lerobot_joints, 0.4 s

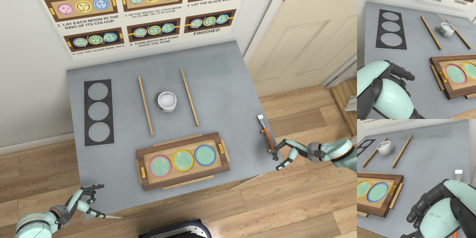R joints 83 98 -125 102 -7 41 136, 365 -367 112, -25 80 -54, 92 3 -39, 20, tips 12 0 105, 17 33 95, 5 33 92. L joints 9 73 -24 122 102 -45 66, 365 207 114, -24 -80 -54, -92 2 38, 61, tips 13 11 103, 13 -89 104, 5 -37 63. Torso joints 268. Base. Camera 261 45 980, 33 -14 -93, -24 -97 6
{"right_j1.pos": 83.5, "right_j2.pos": 98.3, "right_j3.pos": -124.9, "right_j4.pos": 101.9, "right_j5.pos": -7.0, "right_j6.pos": 40.9, "right_j7.pos": 135.9, "right_grip.pos": 25, "right_thumb_x.pos": 12.1, "right_thumb_y.pos": 0.2, "right_thumb_z.pos": 104.6, "right_index_x.pos": 16.8, "right_index_y.pos": 33.3, "right_index_z.pos": 95.3, "right_middle_x.pos": 4.6, "right_middle_y.pos": 32.9, "right_middle_z.pos": 92.0, "left_j1.pos": 8.9, "left_j2.pos": 73.1, "left_j3.pos": -23.9, "left_j4.pos": 121.9, "left_j5.pos": 101.6, "left_j6.pos": -44.8, "left_j7.pos": 65.7, "left_grip.pos": 76, "left_thumb_x.pos": 13.0, "left_thumb_y.pos": 10.9, "left_thumb_z.pos": 102.9, "left_index_x.pos": 13.3, "left_index_y.pos": -89.2, "left_index_z.pos": 103.8, "left_middle_x.pos": 5.2, "left_middle_y.pos": -36.5, "left_middle_z.pos": 62.5, "t1.pos": 267.9, "forward.pos": 0.0, "left.pos": 0.0, "turn_left.pos": 0.0}

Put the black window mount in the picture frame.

{"right_j1.pos": 83.2, "right_j2.pos": 99.7, "right_j3.pos": -125.0, "right_j4.pos": 102.8, "right_j5.pos": -7.1, "right_j6.pos": 41.2, "right_j7.pos": 134.7, "right_grip.pos": 26, "right_thumb_x.pos": 12.0, "right_thumb_y.pos": 0.2, "right_thumb_z.pos": 104.5, "right_index_x.pos": 16.7, "right_index_y.pos": 33.5, "right_index_z.pos": 95.3, "right_middle_x.pos": 4.6, "right_middle_y.pos": 32.8, "right_middle_z.pos": 92.0, "left_j1.pos": 7.7, "left_j2.pos": 74.1, "left_j3.pos": -23.3, "left_j4.pos": 124.0, "left_j5.pos": 99.8, "left_j6.pos": -43.8, "left_j7.pos": 67.1, "left_grip.pos": 76, "left_thumb_x.pos": 12.5, "left_thumb_y.pos": 10.9, "left_thumb_z.pos": 102.9, "left_index_x.pos": 13.2, "left_index_y.pos": -90.0, "left_index_z.pos": 103.3, "left_middle_x.pos": 5.2, "left_middle_y.pos": -36.6, "left_middle_z.pos": 62.0, "t1.pos": 267.8, "forward.pos": 35.5, "left.pos": 19.8, "turn_left.pos": 0.1}
